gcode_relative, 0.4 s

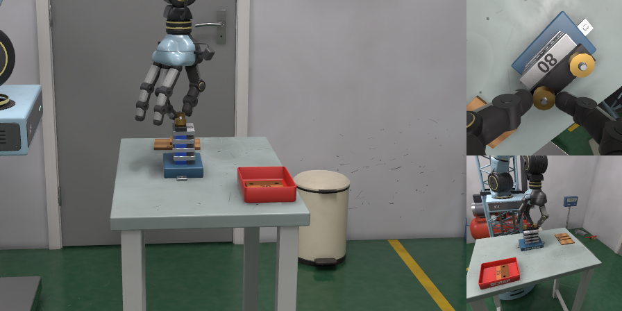R 497 126 143, 0 0 -100, -77 -63 0, 23, tips 0 -25 175, 30 95 177, 0 22 178, -30 94 177. Camera 361 -1657 533, 14 95 -27, 99 -14 1

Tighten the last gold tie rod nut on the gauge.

G91 G1 X-0.3 Y0.4 Z1.8 A-0.1 B0.0 C38.1 S36.6
M100 (thumb) 0.0 -5.5 0.1
M100 (index) 0.0 19.5 -11.2
M100 (middle) 0.0 7.7 -0.8
M100 (ring) 0.0 23.4 -13.2
